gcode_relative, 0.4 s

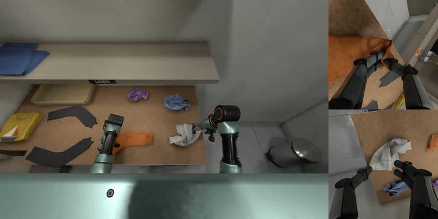R 381 -201 972, 9 17 -98, 9 98 18, 49, tips 0 -34 146, 12 32 146, -12 32 146. L 308 359 852, -44 44 -78, -56 55 62, 0, tips 0 9 146, 12 -2 148, -12 -5 147. Base. Head 0 58. Camera 121 0 1618, 53 0 -85, 0 -100 0

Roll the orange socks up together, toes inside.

T2 G91 G1 X8.4 Y-8.1 Z-3.9 A3.5 B4.1 C0.1 S0.0
